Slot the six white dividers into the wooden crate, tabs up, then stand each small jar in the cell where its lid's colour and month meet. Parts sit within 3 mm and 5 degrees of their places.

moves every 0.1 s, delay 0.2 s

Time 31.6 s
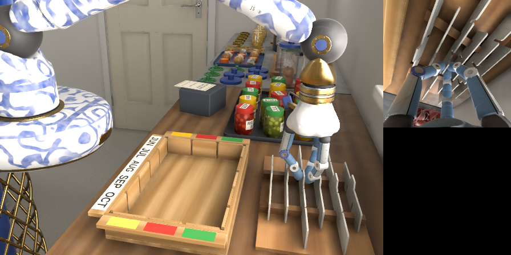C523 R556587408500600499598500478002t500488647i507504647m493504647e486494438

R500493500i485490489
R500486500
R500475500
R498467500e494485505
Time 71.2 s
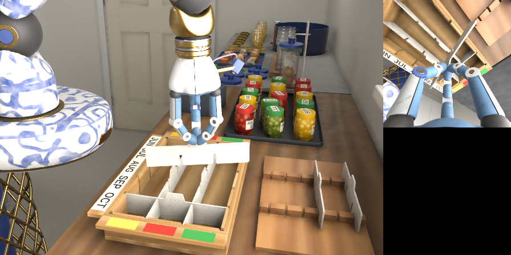C523 R502567405503600501499501400000t500491646i505504645m494504645e453455450

R492510499500511500500
R495511499500509501500
R497513500501506501500
R499511500500504500500
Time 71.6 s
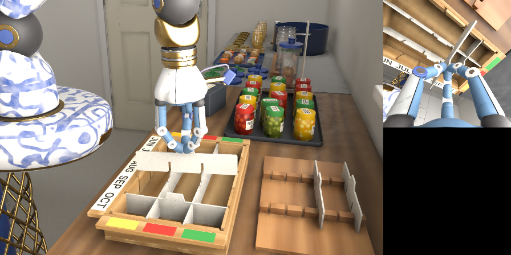C523 R497571405504600500481501402000t500491646i505504645m494504645e453455451

hold
hold
hold
hold
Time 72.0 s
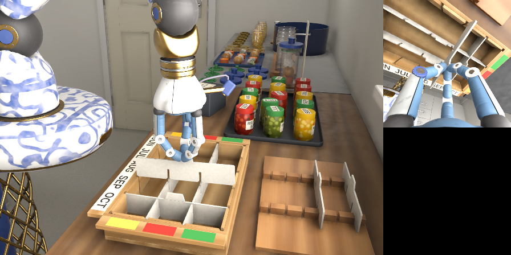C523 R497574405503600500476501403000t500491646i505504645m494504645e455456450

R500499500503499499500
R500498501505499498500
R500498500
hold
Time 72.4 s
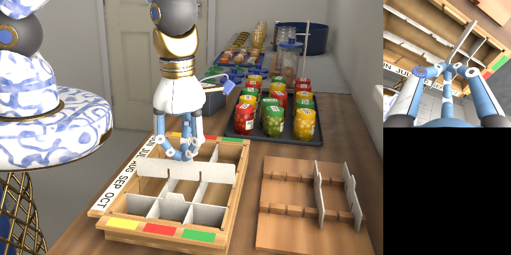C523 R497574405504600503476504403000t500491646i505504645m494504645e455456450

hold
hold
hold
R499502500
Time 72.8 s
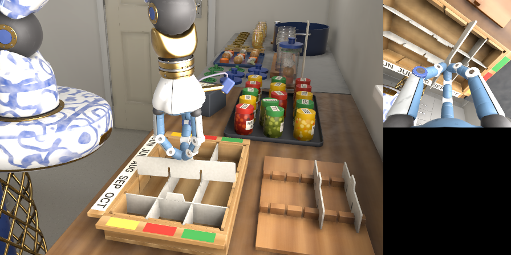C523 R497574405505600504477505403000t500491646i505504645m494504645e454456448

R499504500
R499504500500500499500
R499503500
R499503500500500500500
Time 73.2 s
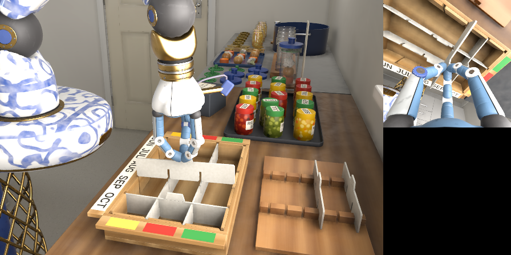C523 R497575405505600504477505403000t500491646i505504645m494504645e455456448

R499503500501500502500
R500503500501500503500
R501504500501500504500
R501503500
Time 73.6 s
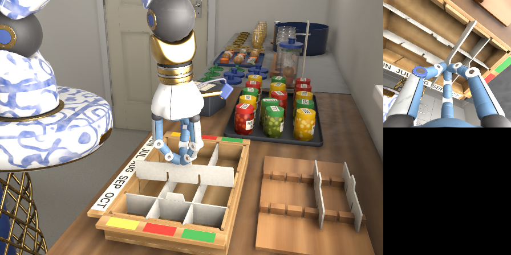C523 R496576405504600505477506403000t500491646i505504645m494504645e456457448

hold
hold
R500500500
R501502500500500501500
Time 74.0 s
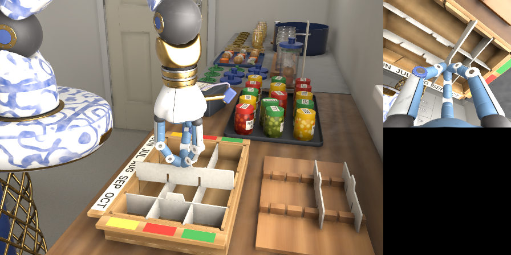C523 R496577405501600506476506403000t500491646i505504645m494504645e458458448

R502504499501500503500
R502505499
R501506500
R499505500
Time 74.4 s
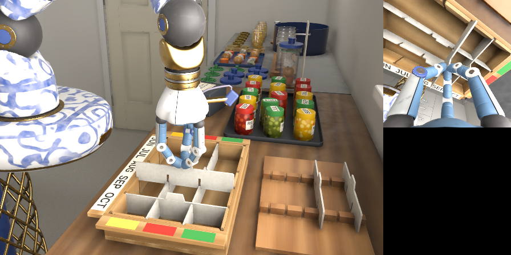C523 R497578405499600507476506403000t500491646i505504645m494504645e460460448

R500505500
R500506500
R500506500
R500506500
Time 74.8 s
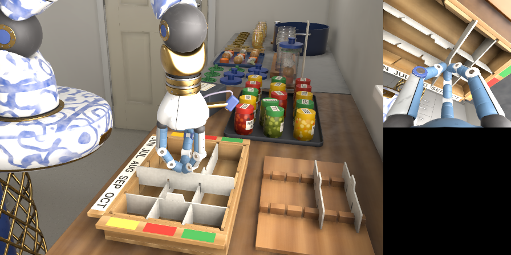C523 R497581405498600507476506403000t500491646i505504645m494504645e462461447

R500506500
R500506500
R500505500
R500505500
